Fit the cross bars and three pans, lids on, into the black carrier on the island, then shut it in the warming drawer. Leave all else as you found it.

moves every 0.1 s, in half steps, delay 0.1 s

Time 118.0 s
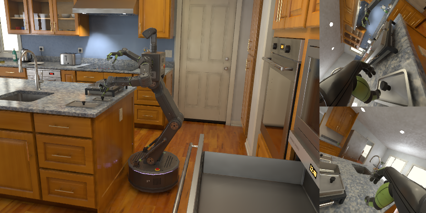C515 R371573973466580451433442453044t515517624i524576625m506576625r490540566l478539559e467579991 L384623799453585524523538410043t515482624i524424626m506424625r490460566l479461559e477580734

hold
R502498498 L500498498
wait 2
L502498498
hold
Lt500498500i500503500m500502500
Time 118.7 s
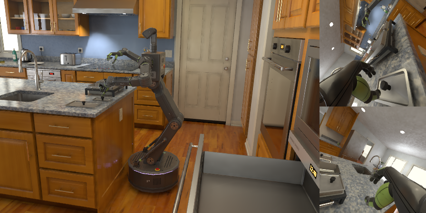C515 R371573973466580451433442453044t515517624i524576625m506576625r490540566l478539559e467579991 L384623798453585524523538410043t515482624i524424626m506424625r490460566l479461559e477581735

L506510500498500502500t500494499e504508502
L510524500496500502500t500498500e510522506
L508528502t500493499i500504499m500504499e508526508
L504524502t500501500i500500499m500501500e500516506
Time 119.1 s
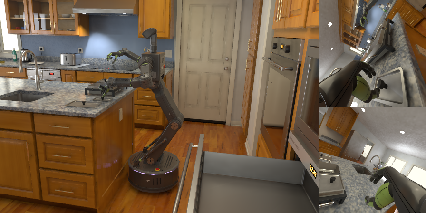C515 R371573973466580451433442453044t515517624i524576625m506576625r490540566l478539559e467579991 L385626799452585522523536410037t515479624i524427625m506426625r490460566l479461559e478583735

L502522500500498500500i500499500
L502522498m500498501
L502516498
L502510498
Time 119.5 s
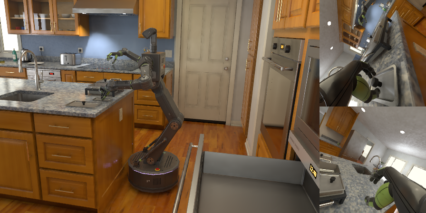C515 R371573973466580451433442453044t515517624i524576625m506576625r490540566l478539559e467579991 L385632799452585522523536410038t515479624i524426625m506427625r490460566l479461559e478586736

L502504500
hold
Lt501502501
R500498498
Lt501499501i500503500m500504500
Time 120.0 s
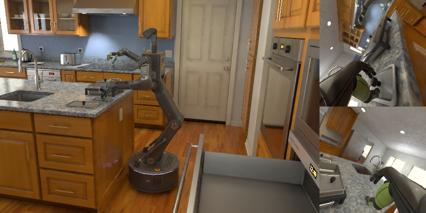C515 R371573973466580451433442453044t515517624i524576625m506576625r490540566l478539559e467579991 L385632799452585521523536410037t514478624i524426625m506426626r490460566l479461559e478586736

Lt501496501i500505500m500506500
Lt501496500i500505500
Lt501495500i500505500
Lt501495500i500505500m500500499
Li500505500
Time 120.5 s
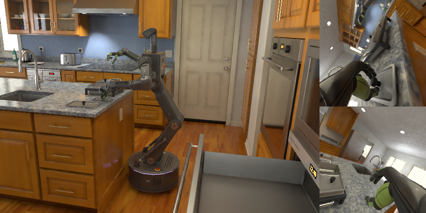C515 R371573973466580451433442453044t515517624i524576625m506576625r490540566l478539559e466579991 L385632799452585521523536410028t514474624i524432625m506430626r490460566l479461559e478586736

Lt501496500i500505500
Lt501499500i500501500m500502500
Lt501494498i499503499m500505499r500500499l500499499
Lt501492497i499504498m500506498r500500497l500500497
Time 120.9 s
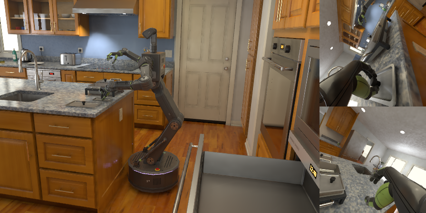C515 R371573972466580451433442453044t515517624i524576625m506576625r490540566l478539559e467579991 L385633799452585522523536410024t515471625i524435626m506430625r490460566l479461559e478586736

Lm500505499
Lt501491498i499504499m500505499r500500497l501500497
Lr500500497l501499498
L502484500l501499498
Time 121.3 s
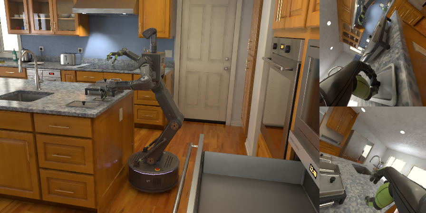C515 R371573972466580451433442453044t515517624i524576625m506576625r490540566l478539559e467579991 L385633799452585522523536410022t515470624i524435625m506432625r490460562l479461556e478586736

L502466500502502500500r500500497l500500498
L500438500512504496500e496492498
L494412504522508493500t500491498i500505499r500499497l500500498e488496498
L489404518528512491500t500489497m500506498l500499498e468494497
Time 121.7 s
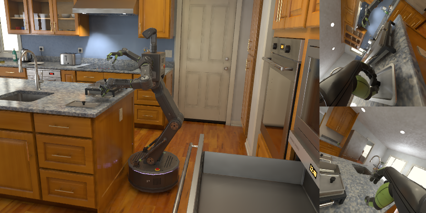C515 R371573972466580451433442453044t515517624i524576625m506576625r490540566l478539559e467579991 L385623799454584528523541412022t515470624i523435625m506431625r490460559l479461553e478585736

L484408537528514491500t500488497i499506499r500499498
L488422560524516493500t501487497m500507498r500499498l500499499
L493438578522520495500l500499499
L499458574518518497500r499499499e438464495
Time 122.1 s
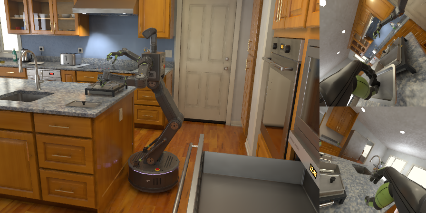C515 R371573972466580451433442453044t515517624i524576625m506576625r490540566l478539559e467579991 L381605810464579549516557419021t514470624i524436626m507432625r490459557l478459552e469583735

L504474560512516498500i499506498r499498499e450464496
L506482552508514498500e454478502
L506484550508514500500e458502508
L508486552508516500500e459530516
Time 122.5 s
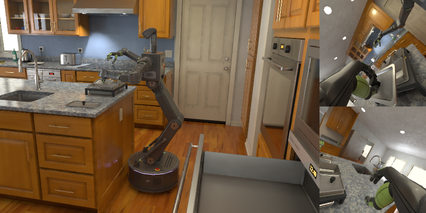C515 R371573973466580451433442453044t515517624i524576625m506576625r490540566l478539559e467579991 L382599824472576559507563423021t514470624i523436625m507432625r490457556l478459551e457576735

L510488556508518500500e461560526
L510488558506518502500e457566534
R502498500498500500500 L511488571506524504500e444564544
L514488587506532504500e426562559
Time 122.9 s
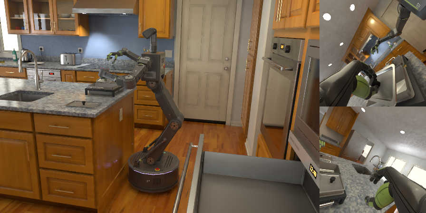C515 R371573972466580451433442453044t515517624i524576625m506576625r490540566l478539559e467579991 L384597838480572566497567426021t514470624i523436625m507432625r490457556l478459551e448586740

L516490593504536506500e417556571
L516492589502536510500e419544575
L519494583500536510500e425532575
L519496577498536510500
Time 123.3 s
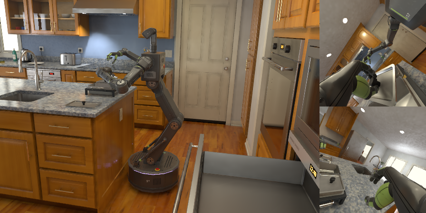C515 R371574973466580450433442453044t515517624i524576625m506576625r490540566l478539559e467579991 L388596858496570571474568431021t514470624i523436625m507432625r490457556l478459551e432598754

L517498573498536512500
L517498571498534512500
L517500567495534514500
L517502563495534514500
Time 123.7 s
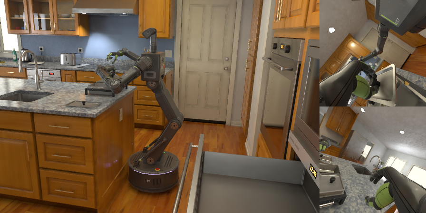C515 R371573973466580450433442453044t515517624i524576625m506576625r490540566l478539559e467579991 L392596875509572569451563440021t515470624i523436625m507432625r490457556l478459551e417601772

L518502561493534514500e451484578
L516504559493534514500e453478578
L516506555493532516500
L516510553493532516500
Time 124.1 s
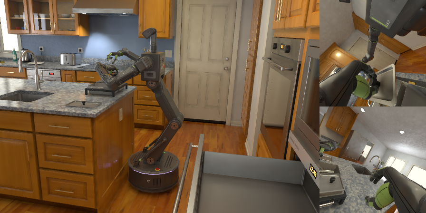C515 R371573973466580450433442453044t515517624i524576625m506576625r490540566l478539559e467579991 L396598889519577561430554453021t515470624i523436625m507432625r490457556l478459551e406599789

L516512551493532516500
L514516547493532516500
L512522539493532516500e481468569
L509530526493528514500e486470555
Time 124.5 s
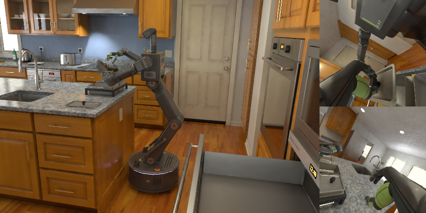C515 R371573973466580450433442453044t515517624i524576625m506576625r490540566l478539559e467579991 L399602900524582552415543470021t515470624i523436625m507432625r490457556l478459551e401594807

L505530512496518510500
L504524502
L502514498
hold
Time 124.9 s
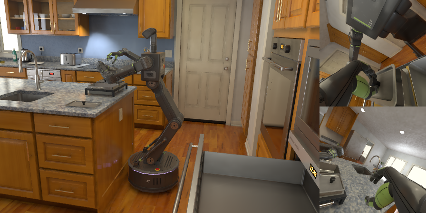C515 R371573973466580450433442453044t515517624i524576625m506576625r490540566l478539559e467579991 L400608902524585547410537479021t515470624i523436625m507432625r490457556l478459551e399591814

hold
hold
L502504500498500498500
L502512500496502498500
L502516498496502498500
